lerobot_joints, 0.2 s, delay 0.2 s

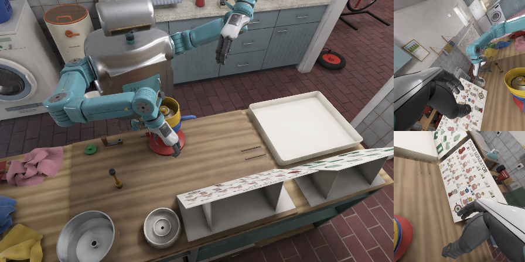R joints 115 23 -86 82 90 -85 38, 557 -71 1056, -27 -9 -96, 89 37 -28, 79, tips 15 0 125, 24 94 126, 7 94 126. L joints 137 44 -74 73 119 -89 -9, 497 200 1314, 10 -14 -98, -56 81 -18, 37, tips 15 -21 124, 24 -73 125, 7 -73 125. Torso joints 238. Base. Camera 1018 -246 1767, -51 35 -79, 52 85 4
{"right_j1.pos": 115.2, "right_j2.pos": 22.7, "right_j3.pos": -85.5, "right_j4.pos": 81.8, "right_j5.pos": 90.3, "right_j6.pos": -84.8, "right_j7.pos": 38.3, "right_grip.pos": 82, "right_thumb_x.pos": 14.8, "right_thumb_y.pos": -0.2, "right_thumb_z.pos": 124.6, "right_index_x.pos": 23.7, "right_index_y.pos": 93.9, "right_index_z.pos": 125.9, "right_middle_x.pos": 6.8, "right_middle_y.pos": 93.9, "right_middle_z.pos": 125.7, "left_j1.pos": 137.0, "left_j2.pos": 43.6, "left_j3.pos": -73.8, "left_j4.pos": 73.5, "left_j5.pos": 119.3, "left_j6.pos": -89.1, "left_j7.pos": -9.4, "left_grip.pos": 38, "left_thumb_x.pos": 15.4, "left_thumb_y.pos": -21.4, "left_thumb_z.pos": 124.3, "left_index_x.pos": 23.7, "left_index_y.pos": -72.8, "left_index_z.pos": 124.9, "left_middle_x.pos": 6.6, "left_middle_y.pos": -73.1, "left_middle_z.pos": 125.0, "t1.pos": 238.2, "forward.pos": 0.0, "left.pos": 0.0, "turn_left.pos": 0.0}

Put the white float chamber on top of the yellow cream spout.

{"right_j1.pos": 110.3, "right_j2.pos": 26.9, "right_j3.pos": -88.3, "right_j4.pos": 77.5, "right_j5.pos": 78.9, "right_j6.pos": -76.0, "right_j7.pos": 42.1, "right_grip.pos": 82, "right_thumb_x.pos": 14.9, "right_thumb_y.pos": 0.3, "right_thumb_z.pos": 124.6, "right_index_x.pos": 23.6, "right_index_y.pos": 93.3, "right_index_z.pos": 125.8, "right_middle_x.pos": 6.8, "right_middle_y.pos": 93.4, "right_middle_z.pos": 125.7, "left_j1.pos": 137.0, "left_j2.pos": 43.6, "left_j3.pos": -73.8, "left_j4.pos": 73.4, "left_j5.pos": 119.3, "left_j6.pos": -89.1, "left_j7.pos": -9.5, "left_grip.pos": 38, "left_thumb_x.pos": 15.4, "left_thumb_y.pos": -21.5, "left_thumb_z.pos": 124.3, "left_index_x.pos": 23.7, "left_index_y.pos": -72.9, "left_index_z.pos": 124.9, "left_middle_x.pos": 6.6, "left_middle_y.pos": -72.3, "left_middle_z.pos": 124.9, "t1.pos": 238.0, "forward.pos": -0.1, "left.pos": -0.1, "turn_left.pos": 0.0}
